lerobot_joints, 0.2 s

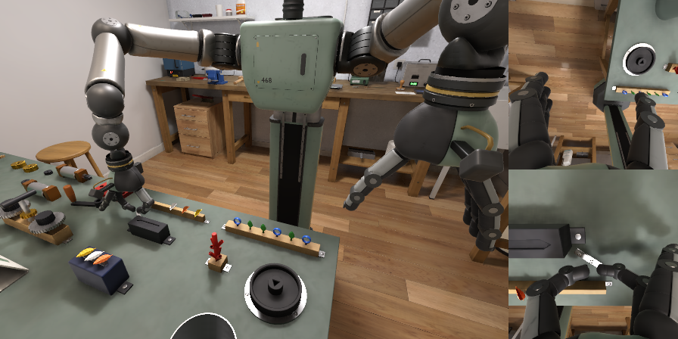R joints 105 44 -127 96 -62 8 -134, 546 -303 23, 1 1 -100, 7 -100 -1, 9, tips 0 -14 129, 23 100 131, 0 12 131, -23 101 130. L joints 129 33 -134 81 -76 34 -140, 602 315 243, 0 0 -100, 0 -100 0, 126, tips 0 76 145, 23 -74 147, 0 -74 147, -23 -74 147. Torso joints 691. Base. Camera 912 215 454, -81 -33 -49, -37 93 -2
{"right_j1.pos": 105.3, "right_j2.pos": 43.7, "right_j3.pos": -127.3, "right_j4.pos": 95.6, "right_j5.pos": -61.8, "right_j6.pos": 8.4, "right_j7.pos": -133.7, "right_grip.pos": 7, "right_thumb_x.pos": 0.0, "right_thumb_y.pos": -14.3, "right_thumb_z.pos": 128.7, "right_index_x.pos": 23.0, "right_index_y.pos": 100.3, "right_index_z.pos": 131.3, "right_middle_x.pos": 0.0, "right_middle_y.pos": 12.3, "right_middle_z.pos": 130.6, "right_ring_x.pos": -23.0, "right_ring_y.pos": 101.3, "right_ring_z.pos": 130.4, "left_j1.pos": 129.2, "left_j2.pos": 33.1, "left_j3.pos": -133.5, "left_j4.pos": 81.1, "left_j5.pos": -75.9, "left_j6.pos": 34.5, "left_j7.pos": -140.1, "left_grip.pos": 100, "left_thumb_x.pos": 0.0, "left_thumb_y.pos": 75.7, "left_thumb_z.pos": 144.9, "left_index_x.pos": 23.0, "left_index_y.pos": -74.1, "left_index_z.pos": 146.5, "left_middle_x.pos": 0.0, "left_middle_y.pos": -74.1, "left_middle_z.pos": 146.5, "left_ring_x.pos": -23.0, "left_ring_y.pos": -74.1, "left_ring_z.pos": 146.5, "t1.pos": 691.1, "forward.pos": 0.0, "left.pos": 0.0, "turn_left.pos": 0.0}

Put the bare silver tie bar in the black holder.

{"right_j1.pos": 105.1, "right_j2.pos": 43.7, "right_j3.pos": -127.3, "right_j4.pos": 95.6, "right_j5.pos": -61.7, "right_j6.pos": 8.3, "right_j7.pos": -133.6, "right_grip.pos": 7, "right_thumb_x.pos": 0.0, "right_thumb_y.pos": -14.5, "right_thumb_z.pos": 129.5, "right_index_x.pos": 23.0, "right_index_y.pos": 103.1, "right_index_z.pos": 128.4, "right_middle_x.pos": 0.0, "right_middle_y.pos": 13.4, "right_middle_z.pos": 130.7, "right_ring_x.pos": -23.0, "right_ring_y.pos": 103.2, "right_ring_z.pos": 129.2, "left_j1.pos": 129.2, "left_j2.pos": 33.1, "left_j3.pos": -133.5, "left_j4.pos": 81.1, "left_j5.pos": -75.9, "left_j6.pos": 34.5, "left_j7.pos": -140.1, "left_grip.pos": 100, "left_thumb_x.pos": 0.0, "left_thumb_y.pos": 75.7, "left_thumb_z.pos": 144.9, "left_index_x.pos": 23.0, "left_index_y.pos": -74.1, "left_index_z.pos": 146.5, "left_middle_x.pos": 0.0, "left_middle_y.pos": -74.1, "left_middle_z.pos": 146.5, "left_ring_x.pos": -23.0, "left_ring_y.pos": -74.1, "left_ring_z.pos": 146.5, "t1.pos": 691.1, "forward.pos": 0.0, "left.pos": 0.0, "turn_left.pos": 0.0}
